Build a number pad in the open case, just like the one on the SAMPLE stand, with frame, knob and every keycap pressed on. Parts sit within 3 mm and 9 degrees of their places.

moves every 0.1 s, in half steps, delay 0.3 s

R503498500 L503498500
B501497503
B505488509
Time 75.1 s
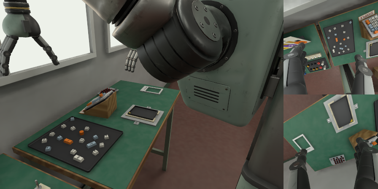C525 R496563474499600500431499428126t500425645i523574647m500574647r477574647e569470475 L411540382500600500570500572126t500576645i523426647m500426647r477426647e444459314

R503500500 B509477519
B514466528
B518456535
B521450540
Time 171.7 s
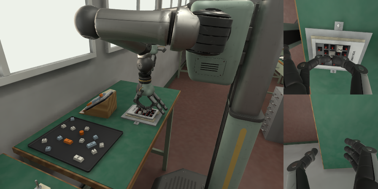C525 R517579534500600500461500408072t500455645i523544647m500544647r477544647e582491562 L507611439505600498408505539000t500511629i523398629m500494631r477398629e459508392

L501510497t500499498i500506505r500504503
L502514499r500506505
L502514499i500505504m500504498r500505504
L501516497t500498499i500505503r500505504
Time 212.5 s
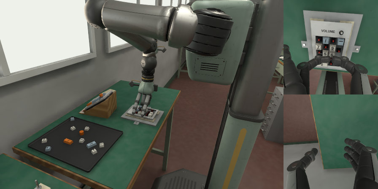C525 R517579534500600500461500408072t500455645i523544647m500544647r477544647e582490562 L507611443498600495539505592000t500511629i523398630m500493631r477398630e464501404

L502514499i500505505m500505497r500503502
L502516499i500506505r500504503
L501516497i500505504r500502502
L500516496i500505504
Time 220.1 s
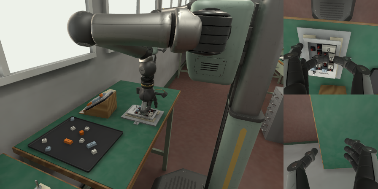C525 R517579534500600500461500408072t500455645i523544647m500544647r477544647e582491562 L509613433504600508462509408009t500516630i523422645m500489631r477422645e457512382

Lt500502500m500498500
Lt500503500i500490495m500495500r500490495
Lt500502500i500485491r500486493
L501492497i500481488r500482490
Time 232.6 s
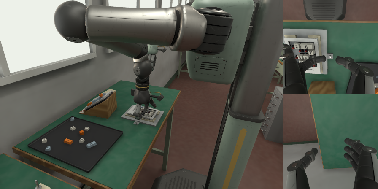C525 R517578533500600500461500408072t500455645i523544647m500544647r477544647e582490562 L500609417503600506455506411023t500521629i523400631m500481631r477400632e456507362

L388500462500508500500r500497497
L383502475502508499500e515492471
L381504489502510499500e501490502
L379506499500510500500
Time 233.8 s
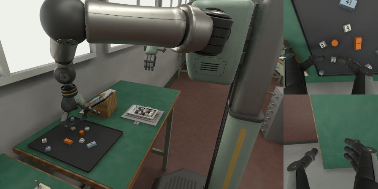C525 R517579533500600500461500408072t500455645i523544647m500544647r477544647e582491562 L429613406506600507439509421025t500522629i523400631m500480631r477400631e459505346

hold
hold
L502512499
L504524498t500498500i500498498m500502500r500498498
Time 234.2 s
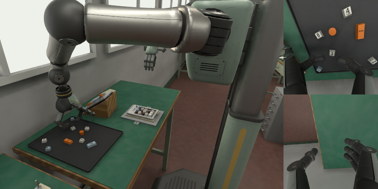C525 R517579533500600500461500408072t500455645i523544647m500544647r477544647e582491562 L424615409506600507438509422025t500522629i523400631m500480631r477400631e458507351

L504526498t500495500m500505500
L502516499
Lt500496500m500505500
Lt500497500m500505500
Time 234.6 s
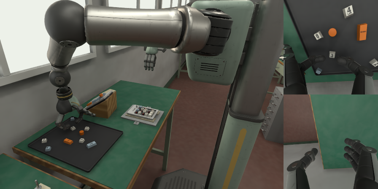C525 R517579533500600500461500408072t500455645i523544647m500544647r477544647e582491562 L424617409506600507438509422025t500522629i523400631m500480631r477400631e457508351

Lt500497500m500505500
Lt500497500m500505500
Lt500496500m500505500
Lt500496499m500505500
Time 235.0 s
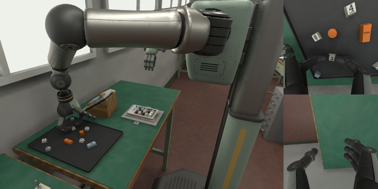C525 R517579533500600500461500408072t500455645i523544647m500544647r477544647e582491562 L424620409506600507438509422014t500518629i523400632m500486631r477400632e457510352

Lt500499498m500502498
Lt500498497i500499499m500505496r500500499
Lt500497497i500504503m500507495r500504503
Lt500496497i500506505r500506505
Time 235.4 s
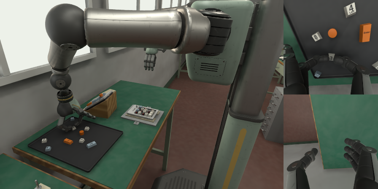C525 R517579533500600500461500408072t500455645i523544647m500544647r477544647e582491562 L424620409506600507438509422009t500515630i523400632m500489632r477400632e457509352

Li500506505m500507497r500505504
L501496497i500504503r500503502
L505486497t500496498i500503502r500503502
L512472497500504500500
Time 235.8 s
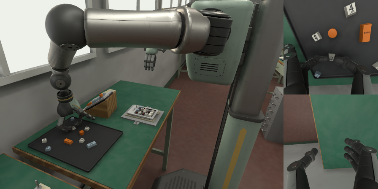C525 R517579533500600500461500408072t500455645i523544647m500544647r477544647e582491562 L424620409506600507438509422009t500516629i523406636m500489630r477406637e457510352

L534462497500526500500i500502501r500503502
L570454497500560500500i500502501m500507496
L594454501500584500500i500503502e508452485
L605464504499592498500i500504502e505456497
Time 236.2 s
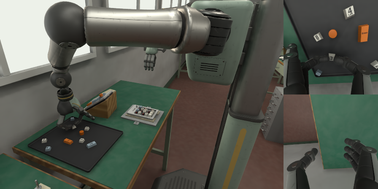C525 R517579533500600500461500408072t500455645i523544647m500544647r477544647e582491562 L425618408506600507437509423009t500516629i523410639m500490631r477410639e458508350

L608474512497592499500e501468515
L608482516497592499500e498472528
L607486523499594498500i500504502e495474540
L605488529499592498500e493478555
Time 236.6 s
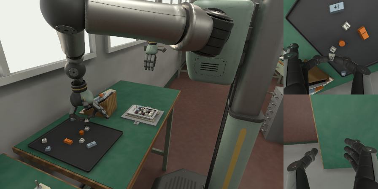C525 R517578533500600500461500408072t500455645i523544647m500544647r477544647e582491562 L443609409508600503405509468009t500516629i523413641m500490631r477412641e460499346

L605492533499592498500e492482571
L606494539499592498500i500503501e494486588
L603498545499592498500e497486599
L600500549499592498500
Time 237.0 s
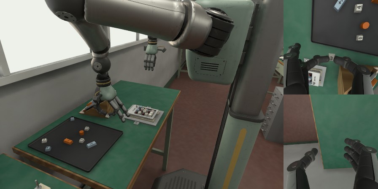C525 R517579533500600500461500408072t500455645i523544647m500544647r477544647e582490562 L466605414508600497408508537009t500516629i523417643m500490631r477412641e459493354

L595502554500590500500i500502501
L597506557499592498500
L586510558499586498500
L576512556501580497500e539504612
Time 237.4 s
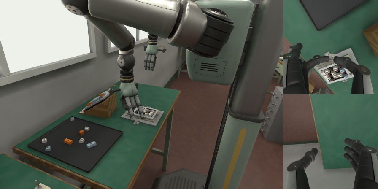C525 R517579534500600500461500408072t500455645i523544647m500544647r477544647e582491562 L488605423504600492453509588009t500516629i523421644m500490631r477412641e459490376

L559516547502564499500
L536516532502544499500
L519514515502526499500
hold
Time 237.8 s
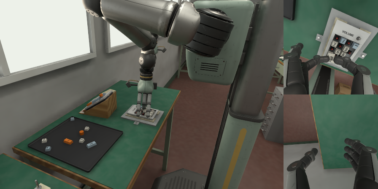C525 R517579534500600500461500408072t500455645i523544647m500544647r477544647e582490562 L507607436499600491518509598009t500516629i523422645m500490631r477412641e465491403

hold
hold
hold
L498508501
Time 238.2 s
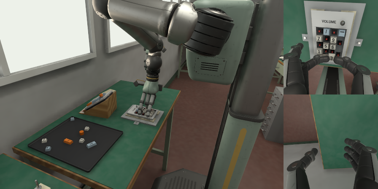C525 R517579534500600500461500408072t500455645i523544647m500544647r477544647e582490562 L512610441497600492539509592009t500516629i523422645m500490631r477412641e469493411

L496518502
L497518499
L499514498t500497499m500506497
L501508497t500499500m500502499
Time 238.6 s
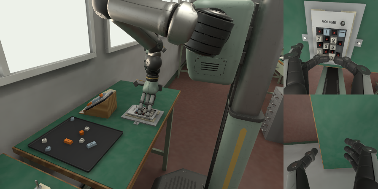C525 R517579534500600500461500408072t500455645i523544647m500544647r477544647e582490562 L512610441497600492539508592009t500516629i523422645m500490631r477412641e469493411

L502504499t500501500m500499500
hold
Lt500501500m500498500
Lt500503500i500494497m500496500r500497498
